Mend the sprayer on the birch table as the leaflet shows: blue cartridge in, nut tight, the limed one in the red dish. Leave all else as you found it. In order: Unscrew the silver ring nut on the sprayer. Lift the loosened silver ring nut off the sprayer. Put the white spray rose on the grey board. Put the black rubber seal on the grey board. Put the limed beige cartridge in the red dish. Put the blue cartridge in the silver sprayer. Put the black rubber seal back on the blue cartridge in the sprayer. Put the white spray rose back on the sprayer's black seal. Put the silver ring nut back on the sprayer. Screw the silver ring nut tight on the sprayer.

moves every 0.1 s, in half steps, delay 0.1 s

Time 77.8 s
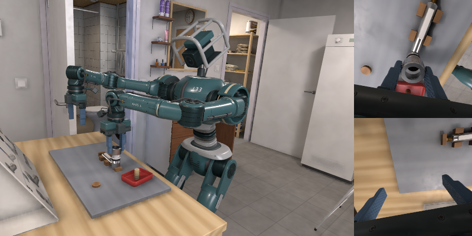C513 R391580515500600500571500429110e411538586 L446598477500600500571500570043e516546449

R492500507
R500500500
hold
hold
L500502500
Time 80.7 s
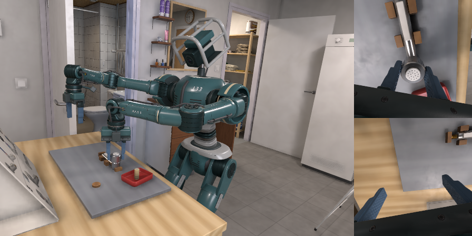C513 R389580517500600500571500429110e411537587 L446605477500600500598500518043e516551449

L500502500500606500500
L500502500500608500500
L500502500502608501500
L500502500502610501500e501494498
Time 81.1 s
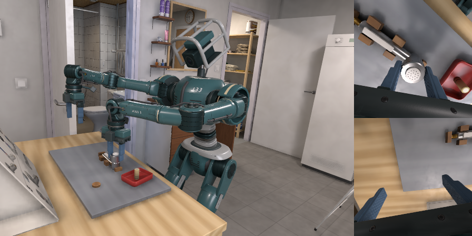C513 R389580517500600500571500429110e411538587 L446605477500600500584500446043e516550449

L499502502502610501500
L499502502500608500500
L499502502500608500500
L500502500502610501500
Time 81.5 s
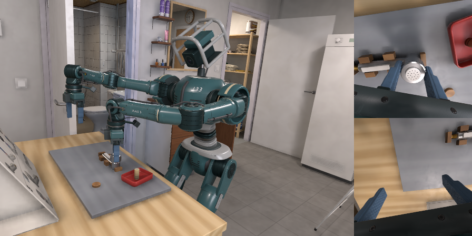C513 R389580517500600500571500429110e411537587 L446605477500600499520499402043e516549449

L500502500502608501500e501498498
L500502500503610500500
L499502502501610498500
L499502502502610501500e501494498
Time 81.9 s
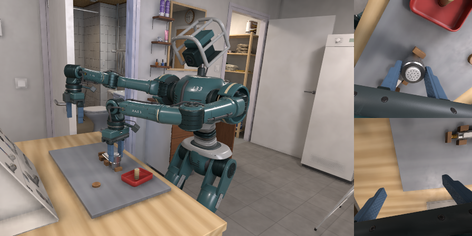C513 R389580517500600500571500429110e411537587 L446605477500600500445500417043e516549449

L500502500502610501500
L500502500500608500500
L500502500500608500500
L500502500500608500500
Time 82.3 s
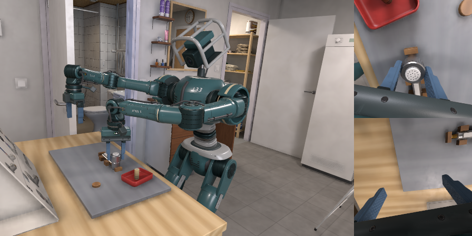C513 R389580517500600500571500429110e411537587 L446606477500600500402500481043e516548449

L500502500500608500500e500494500
L500502500500610500500
L500502500500610500500
L500502500500604500500
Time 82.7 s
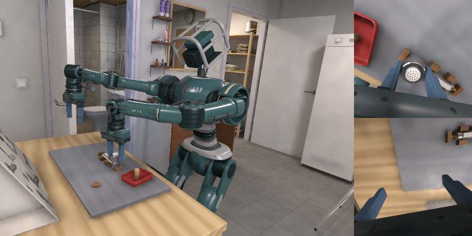C513 R389580517500600500571500429110e411537587 L446606477500600500418500557043e516548449

L500502500500590500500
L500502500500572500514e500494500
L500502500500542500509
hold
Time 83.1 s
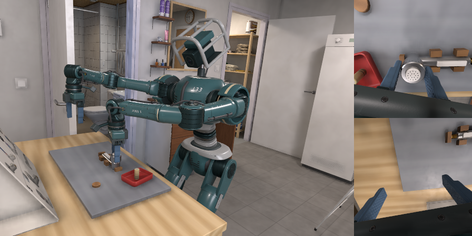C513 R389579517500600500571500429110e411537587 L446606477500600500464500593049e516548449

hold
L500500500500494500500
L500500500500470500500
L500500500500440500500
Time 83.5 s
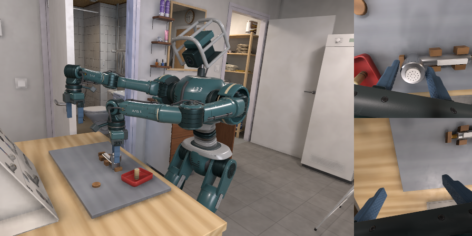C513 R389580517500600500571500429110e411537587 L446606477500600500463500593052e516548449

L500500500500412500500
L500500500500394500500
L500500500500386500500e500498500
L500500500498386499500
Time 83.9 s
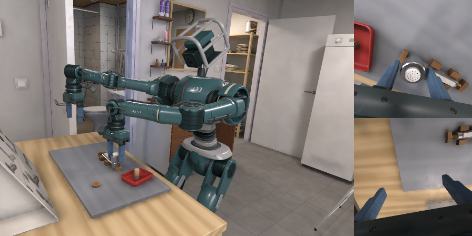C513 R389580517500600500571500429110e411537587 L446606477500600500414499550052e517549449

L500500500500386497500
L500502500501384498500e500504500
L500500500500386500500
L501498498500386500500
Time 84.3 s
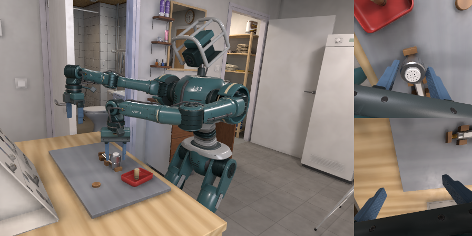C513 R389580517500600500571500429110e411537587 L446606477500600500405500470052e516549449

L500498500500384500500e501496498
L500500500498384499500
L500500500498386499500
L500500500500386500500
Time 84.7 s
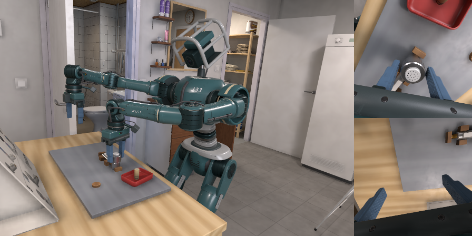C513 R389580517500600500571500429110e411538587 L446606477500600500458500409052e516549449

L500502500500386500500e500500500
L500500500501384498500
L500500500500384500500
L500500500500386500500
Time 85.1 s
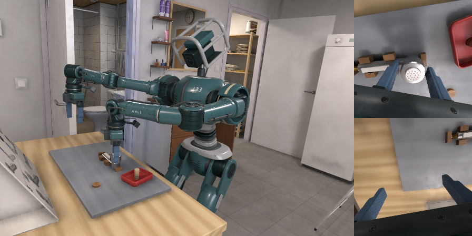C513 R389580517500600500571500429110e411537587 L446606477500600500539500408052e516549449

L500500500500386500500e500502500
L500500500500386500500
L500500500500386500500
L500500500500388500500e500502500
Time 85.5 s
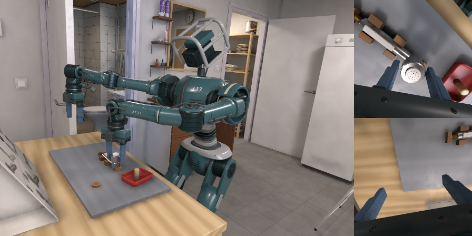C513 R389580517500600500571500429110e411537587 L446606477500600500594500467052e517550449

L500500500500402500500
L500500500500422500500
L500500500501454498500
L500500500
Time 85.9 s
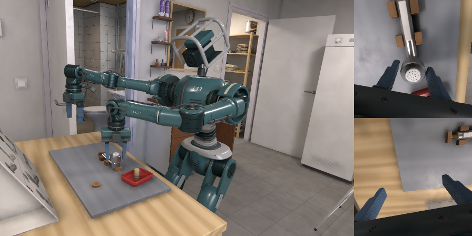C513 R389580517500600500571500429110e411537587 L446606477499600500595500531052e517551449

L500500500500498500500
L500502500500500500460
L500500500500500500460
L502500501500502500460
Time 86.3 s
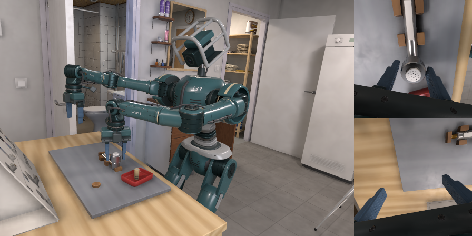C513 R389580517500600500571500429110e411537587 L446606477500600501594500534047e517551449

L500500500500502500460
L500500500500500500490
L500500500500500500490
L500500500500500500490
hold
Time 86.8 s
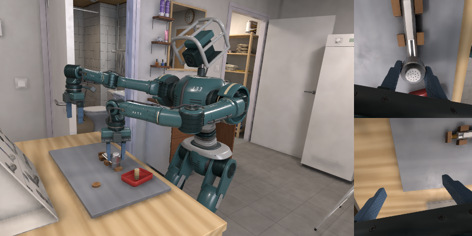C513 R389580517500600500571500429110e411537587 L446606477500600500594500534043e517551449

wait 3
L500500500500530500500e501490498
L500500500500564500500
L500500500500590500500
L500500500500606500500
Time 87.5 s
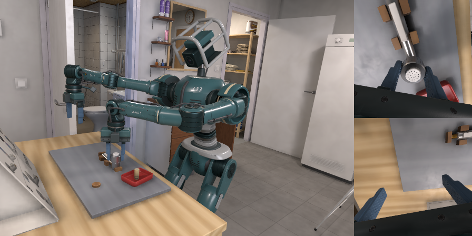C513 R389580517500600500571500429110e411537587 L446606477500600500600500504043e517550449

L500500500500612500500
L500500500500616500500e500494500
L500500500502616501500
L500500500502616501500
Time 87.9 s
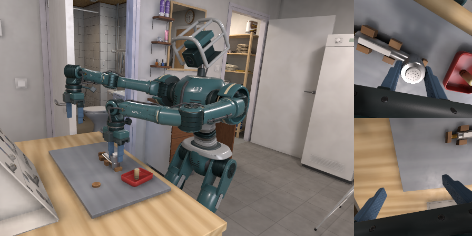C513 R389580517500600500571500429110e411537587 L446606477500600500571500430043e516550449

L500500500502614501500e501494498
L500500500500614500500
L500500500500614500500
L500500500502614501500
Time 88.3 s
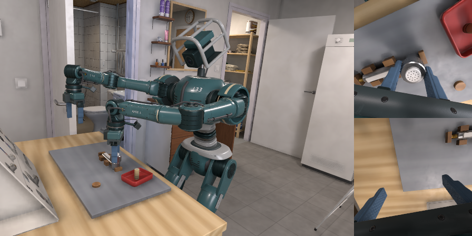C513 R389580517500600500571500429110e411537587 L446606477500600500497500400043e516549449

L500500500502616501500e501496498
L500500500502614501500
L500500500500614500500
L500500500500616500500
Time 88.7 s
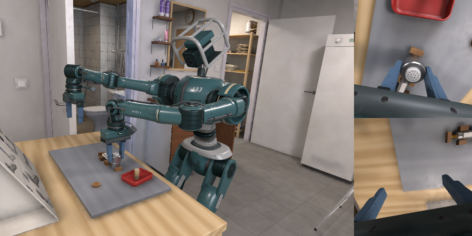C513 R389580517500600500571500429110e411537587 L446606477500600500424500435043e516549449

L500500500502616501500e501496498
L500500500502614501500
L500500500502614501500
L500500500502614501500
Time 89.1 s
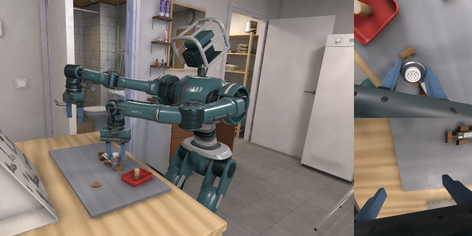C513 R389580517500600500571500429110e411537587 L446606477500600500401500513043e516549449

L500500500502614501500e501494498
L500500500502612501500
L500500500500600500500
L500500500500580500514
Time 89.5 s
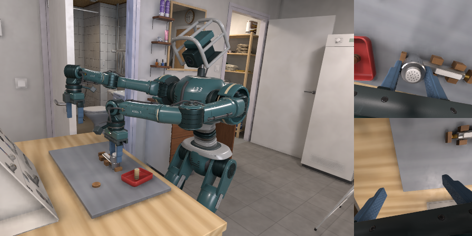C513 R389580517500600500571500429110e411537587 L446606477500600500442500581043e516548449

L500500500500548500509
hold
hold
L500500500500494500500
